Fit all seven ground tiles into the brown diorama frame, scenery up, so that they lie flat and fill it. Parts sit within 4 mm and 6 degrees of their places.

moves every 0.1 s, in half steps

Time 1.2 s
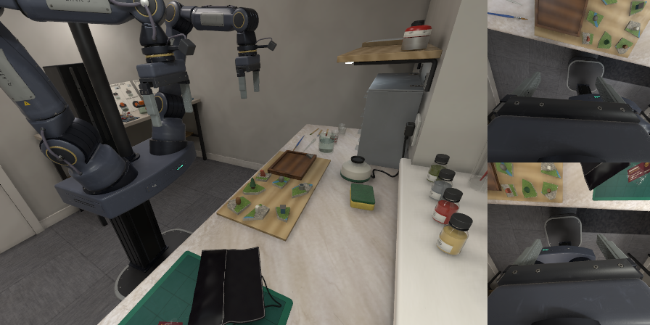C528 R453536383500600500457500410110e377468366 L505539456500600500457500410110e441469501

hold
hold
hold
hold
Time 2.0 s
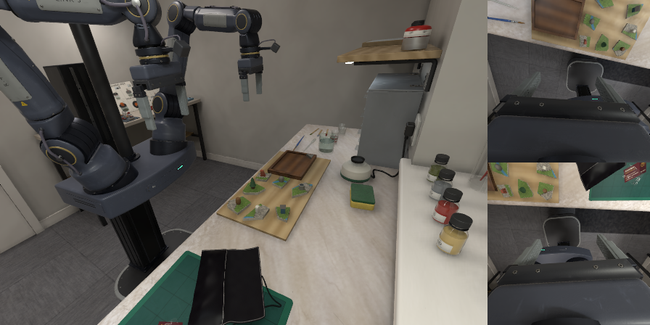C528 R450536377500600500457500410110e374468365 L507541450500600500455500411110e445470498

R436498424 L516522419500506500500
R432500415 L520526410500506498500
R427500411 L519528406500508498500
R428498413 L519526406500508500500
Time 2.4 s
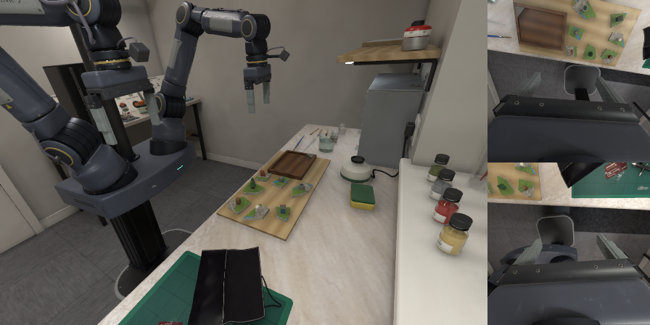C528 R435536359500600500457500410110e359469366 L512547430500600500451500413110e455473486

R425498411 L521528402498508500500
R430498415 L521526408498506498500
R434498423 L518524416500506498500
R445498434 L515520431500506500500
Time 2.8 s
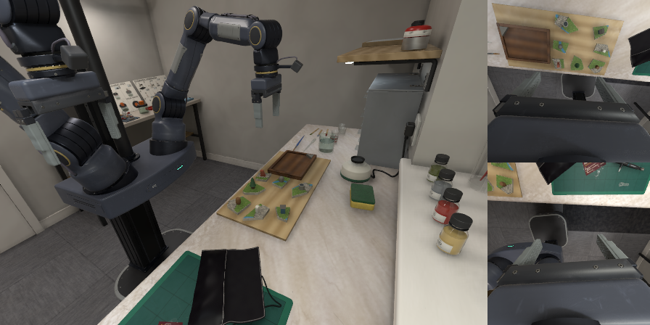C528 R422536343500600501457501410110e349471370 L516552413500600501447501415110e465480471

R465500458 L511512455498504500500
R480498479 L507506479
R492498495 L500500496
L498498500
